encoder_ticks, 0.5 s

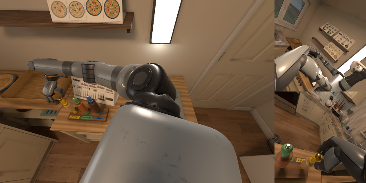R joints 60 32 -37 35 92 -79 -82, 683 -241 270, 0 -1 -100, 11 99 -1, 33, tips 17 22 123, 26 72 125, 6 71 125, -13 40 67. L joints 16 60 68 114 -38 102 -105, 169 294 835, -27 -93 -24, -96 28 -1, 96, tips 17 13 122, 29 -106 123, 6 -107 125, -18 -107 121. Torso joints 871. Base. Head -71 54. Camera 73 -69 836, 19 -56 -81, -95 -32 0
2729,2410,1632,2451,3090,1149,1115,33,17,22,123,26,72,125,6,71,125,-13,40,67,2235,2726,2821,3346,1610,3210,858,96,17,13,122,29,-106,123,6,-107,125,-18,-107,121,871,0,0,2048,1235,2662

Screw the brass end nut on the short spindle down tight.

2704,2429,1635,2505,3086,1165,1158,21,17,28,123,25,64,124,6,64,124,-13,40,67,2235,2727,2821,3347,1611,3209,858,96,17,13,122,29,-106,123,6,-107,125,-18,-107,121,871,0,0,2048,1237,2661
